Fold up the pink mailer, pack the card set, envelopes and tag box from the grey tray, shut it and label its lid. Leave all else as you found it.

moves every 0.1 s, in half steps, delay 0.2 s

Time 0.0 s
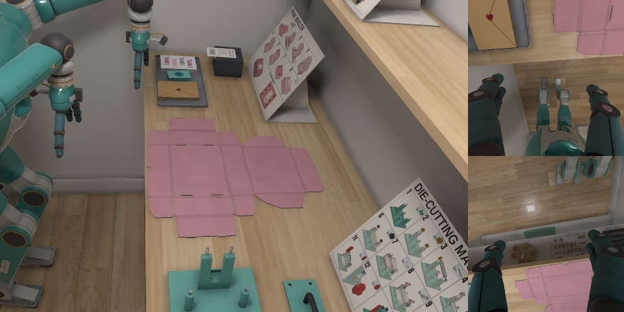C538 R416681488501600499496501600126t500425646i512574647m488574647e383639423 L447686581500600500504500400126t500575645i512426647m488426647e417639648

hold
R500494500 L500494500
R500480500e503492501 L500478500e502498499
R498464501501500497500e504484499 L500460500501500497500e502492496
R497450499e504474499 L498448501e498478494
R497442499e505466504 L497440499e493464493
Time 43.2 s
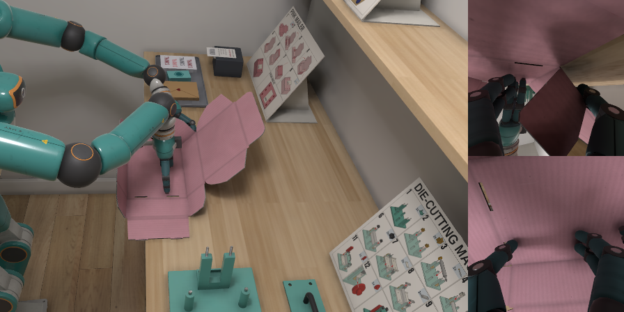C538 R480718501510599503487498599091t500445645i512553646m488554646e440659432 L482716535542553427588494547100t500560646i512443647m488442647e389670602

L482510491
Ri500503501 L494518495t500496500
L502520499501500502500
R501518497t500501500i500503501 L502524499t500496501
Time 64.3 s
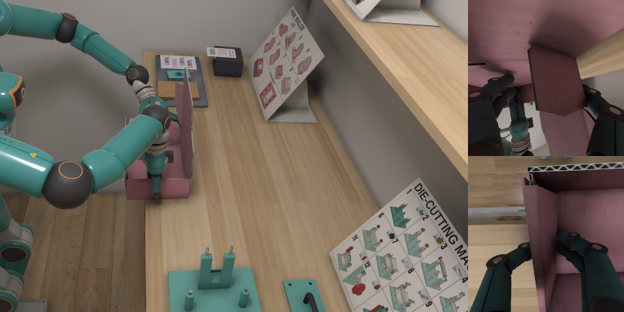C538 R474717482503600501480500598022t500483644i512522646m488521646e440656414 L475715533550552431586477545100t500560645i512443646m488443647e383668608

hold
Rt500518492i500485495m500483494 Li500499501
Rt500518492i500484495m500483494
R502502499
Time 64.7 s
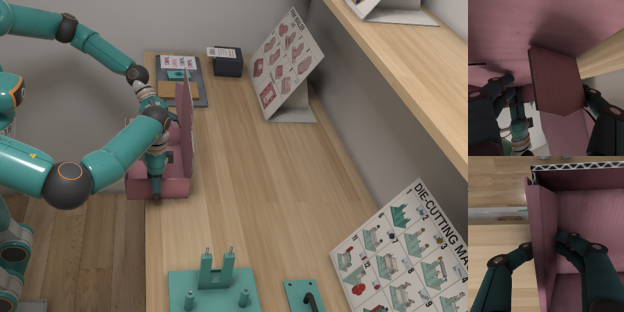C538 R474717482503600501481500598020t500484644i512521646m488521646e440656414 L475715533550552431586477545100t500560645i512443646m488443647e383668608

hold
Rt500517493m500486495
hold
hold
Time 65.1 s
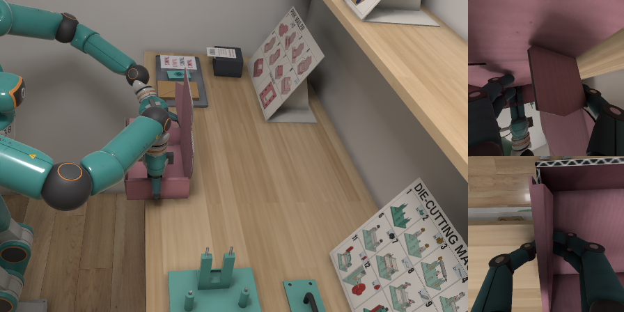C538 R474717481503600501481500598012t500487643i512516645m488516645e440656414 L475715533550552431587477545100t500560645i512443646m488443647e383668608

Rt500516493i500489497m500487496
Rt500516493i500490497
hold
Rt500510495i500495498m500494497
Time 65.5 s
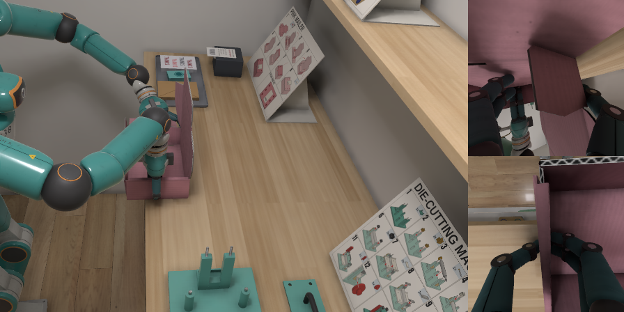C538 R475717481503600500481500598006t500490643i512513644m488513644e440656413 L475715533550552431587477545100t500560645i512443646m488443647e383668608

Rt500502499i500500499m500499499
R501498504t500499500i500502500m500502500
Rt500498500i500503500m500503500
R502486503t500497499i500504500m500504500
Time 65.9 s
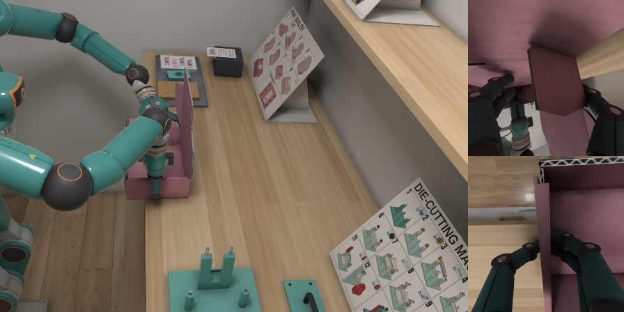C538 R475717481503600500481500598006t500489643i512512644m488511644e440656413 L475715533550552431587477545100t500560645i512443646m488443647e382668608

R501456502t500494500i500506501m500506501e506470498
R503432501t500492500i500506501m500506501
R503424498t500492502i500505502m500506502
R503440491t500495501i500504501
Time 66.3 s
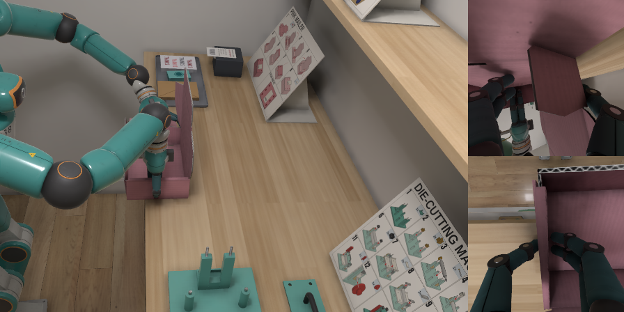C538 R474712481503600501480500598015t500484643i512516645m488516645e441653413 L475715533550552431587477545100t500560645i512443646m488443647e382668608

R508468473t500498501m500503501
R511496466
R506512477
R503516493
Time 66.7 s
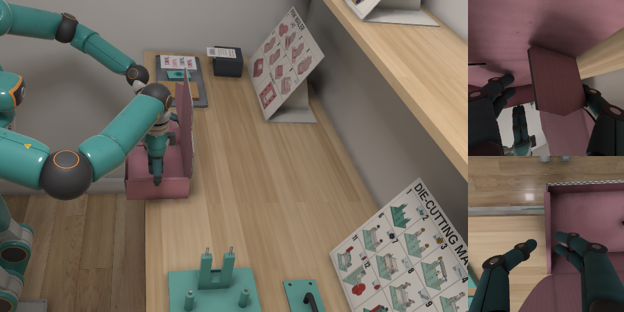C538 R475700480504600501481500598027t500477645i512521646m488521646e441647410 L475715533550552431586477545100t500560645i512443646m488443647e382668608

R502520499i500501501
R502526499
R502532496m500502501
R501536494i500503503
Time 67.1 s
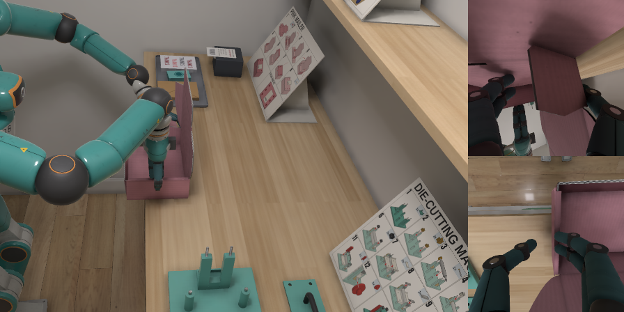C538 R476701476504600502480499598027t500477645i512521645m488521646e441647408 L475715533550552431586477545100t500560645i512443647m488443647e382668608

Ri500504503m500504502
Ri500505504m500505503
Ri500506504m500506503
Ri500507505
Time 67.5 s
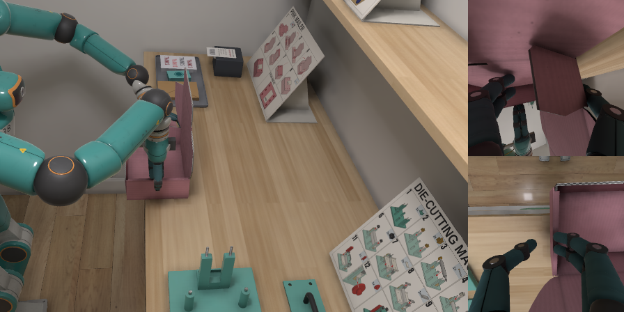C538 R475701476503600503480498598026t500477645i512519644m488519645e441648408 L475715533550552431586477545100t500561645i512443647m488443647e382668608

R503534493m500507503
R503536493i500508505m500508504
Ri500509505
R503538493i500510506m500509504
hold
Ri500511506m500510504
Rm500511504
R502530492t500493500i500520505m500519503
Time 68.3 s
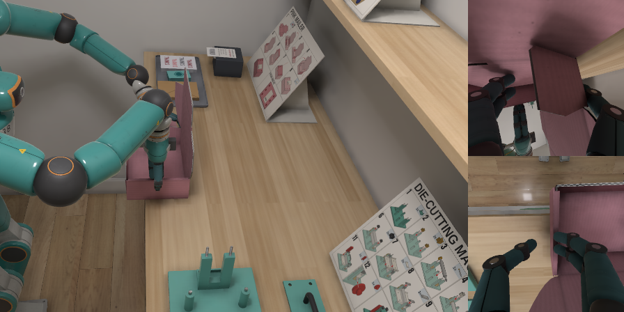C538 R476701476503600504480497598026t500477645i512520645m488520645e441648408 L475715533550552431586477545100t500561645i512444647m488443647e383668608

R503506491t500488500i500528504m500526502
R505486489495494496500i500528503m500527501
R508472494500482493500i500526501m500507499
R513462494502472489500i500499498m500494498 Li500499500
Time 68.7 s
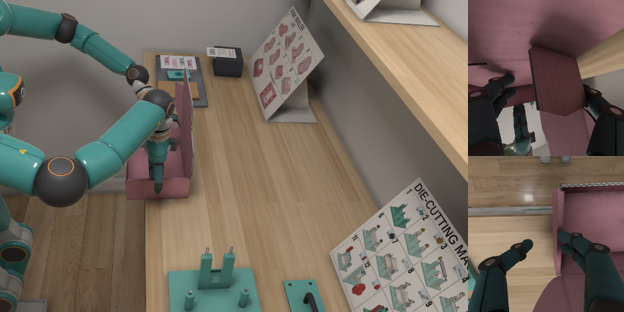C538 R476700475502600503481498598042t500471645i512526647m488533648e441647407 L475716533549552430587477545101t500561645i512443647m488443647e383668608

R512470492503468491500i500489498m500490499
R514474493505468489500i500487498
R513476494506466491500
R514476493506466491500
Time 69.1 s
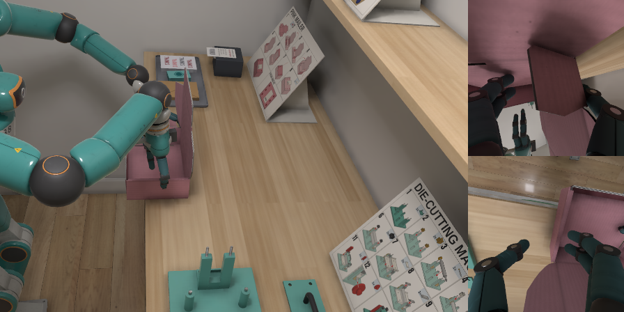C538 R478693473509599505460499592056t500465645i512540648m488537647e440644404 L475715533550552431586477545100t500560645i512442646m488443647e383667608

R514476493506466491500
R514476493506466488500
R513476491506466488500
R513478491506466491500
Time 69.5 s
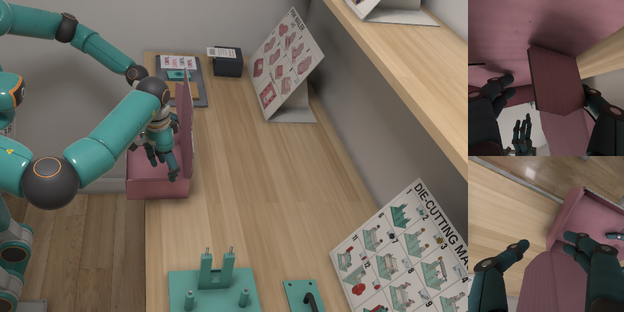C538 R481686472515598513438499578053t500465645i512535647m488535647e439641399 L475715533550552431586477545100t500560645i512442646m488443647e382667608

R514478493506466491500
R525474497504470492500 Lt500499501
R547470501504480495500e507480514
R561470514503488498500
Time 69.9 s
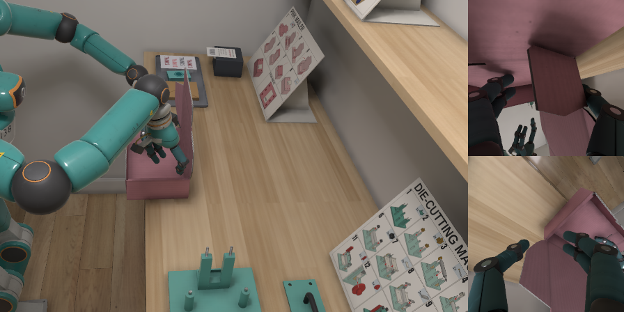C538 R484680470518596521420502560053t500465645i512535647m488535647e437639394 L475715533550552431586477545100t500560645i512442646m488443647e382667608

R553478527
R533488540
R511496548 Lt500498500
R497502546499506498500
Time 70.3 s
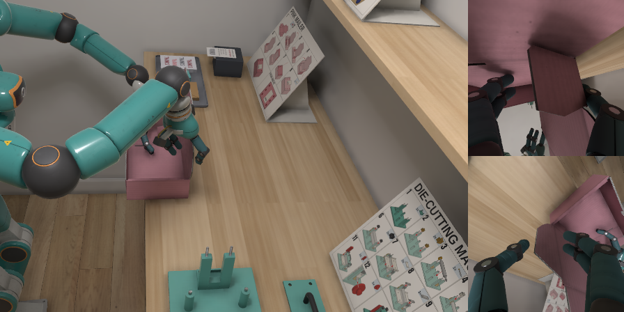C538 R494674474518595524416502554053t500465645i512535647m488535647e440636401 L475715533550552431586477545101t500561646i512442646m488443647e382667608

R495502528500520500500
R496502512500532500500
R496504505500536500500
R496504505503536501500
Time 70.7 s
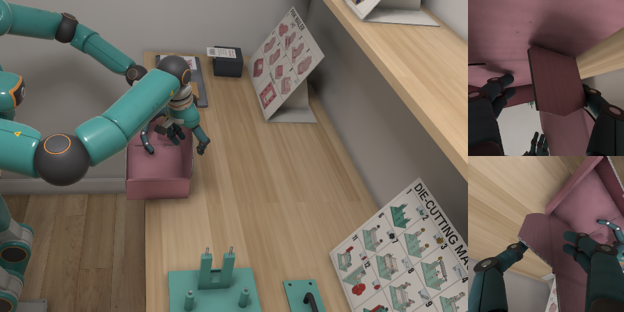C538 R494673482520595523419502559053t500465645i512535647m488535647e442635408 L475715533550552431586477545100t500560645i512442646m488443647e382667608

R495502503503536501500
R492502503501536502500
R491504504500536500500
R489504505500536500500
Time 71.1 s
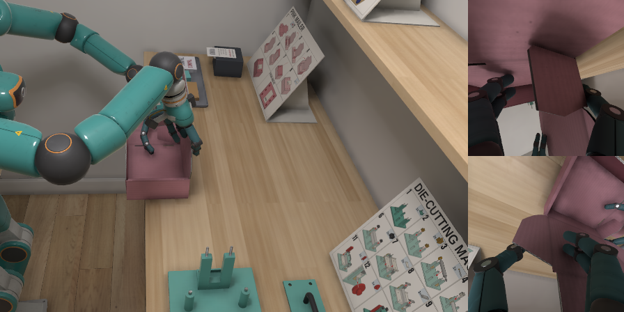C538 R493673483526595517441501581053t500465645i512535647m488535647e442635409 L475715533550552431586477545100t500560645i512442646m488443647e382667608

R487502509501536502500t500500501
R485502510501536502500
R485502513500536500500t500502500e504492517
R484502519500534500500m500501500
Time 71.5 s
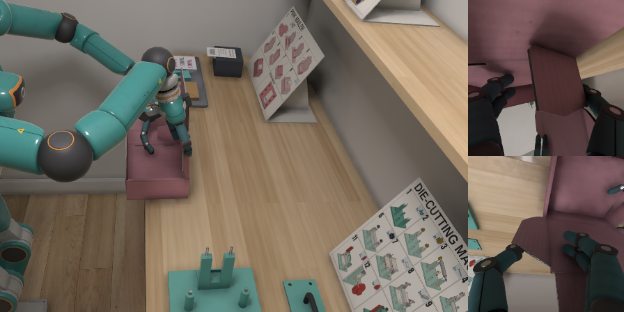C538 R490674484529595511464501593055t500462646i512535647m488534647e443635411 L475715533550552431586477545100t500560645i512442646m488443647e382667608

R483502524501528502500t500504500
R482502530501522502500t500502500m500500499
R481502533500514500500t500505499i500497500m500497500
R482502537500504500500t500509498i500495499m500494499
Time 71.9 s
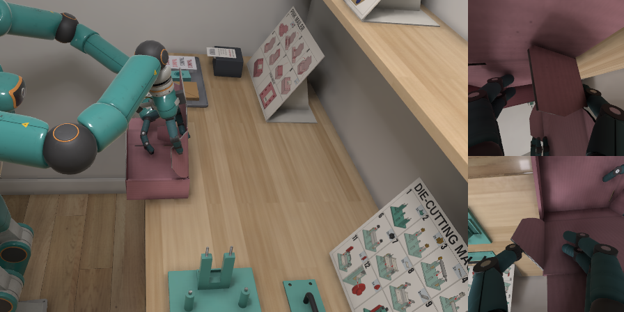C538 R486674487531595504487500599056t500461646i512535647m488534647e444634415 L475715533550552431586477545100t500560645i512442646m488443647e382668608

R486502539500492500500t500512498i500493499m500493499
R487502526500488500500t500503499i500502500m500503500 L502520503504500499500
R484502491501492502500t500501500 L508516504501500509500
R474506467501496502500 L510508508502500513500
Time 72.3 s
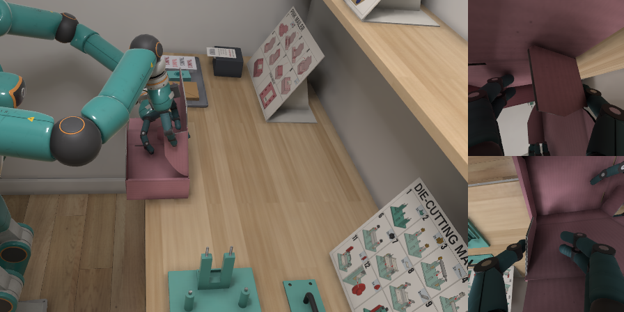C538 R482674494531595504488500599047t500465645i512530646m488528646e444634421 L475716533550552431586477545100t500560645i512443646m488443647e382667608

R453516464 L512500514501500509500i500500501
R444520475 L510490518502500503500
R465512488 L508486519
L507488517
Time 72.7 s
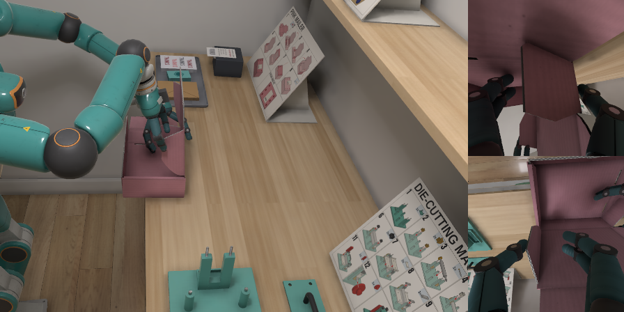C538 R475676488531595505485500599053t500464645i512534646m488534646e444636414 L477716534545556430588485545099t500559645i512442647m488443647e385667607

hold
hold
hold
hold
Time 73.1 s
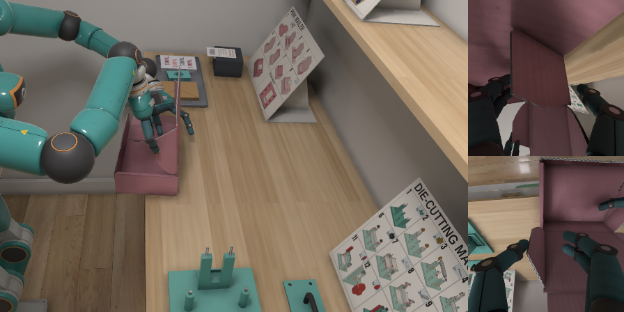C538 R472677487531595505485500599053t500464645i512534646m488534646e443637412 L478713537545556431588484544099t500559645i512442647m488443647e385665608

hold
hold
L498504501
hold
L498504501
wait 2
L499510498
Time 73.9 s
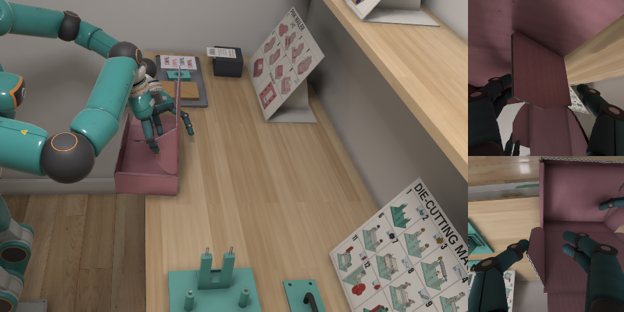C538 R472677487531595505485500599053t500464645i512534646m488534646e443637412 L478714537545556431588484545099t500559645i512442647m488443647e385665608

L499518498
L497520499
R497502499 L497516499
R479508498 L497514499
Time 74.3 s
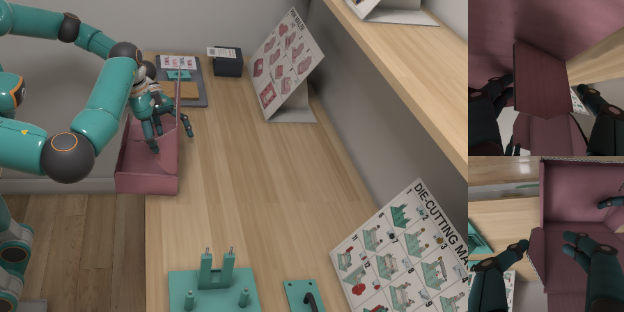C538 R472677487531595505485500599053t500464645i512534646m488534646e443637412 L477716537545557431588484545099t500559645i512442647m488443647e385667607

R463518499499498498500
R463534521496492498500
R473550548493488497500
R484564562489484495500 Li500499500
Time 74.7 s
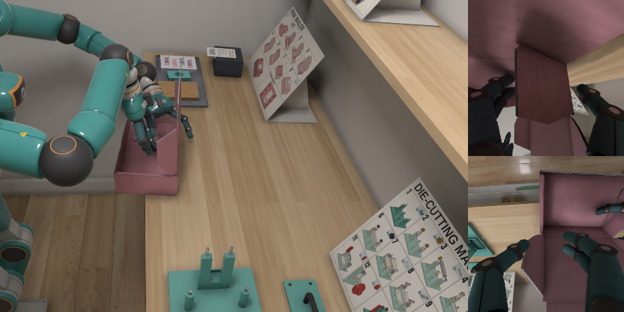C538 R467679487532595505484501599052t500465645i512534646m488534646e443638411 L477716537545556430588485545099t500559645i512443647m488443647e384668607

R496574561488482494500
R512584545488482494500
R525590529491482494500e497532534
R536580517494486495500
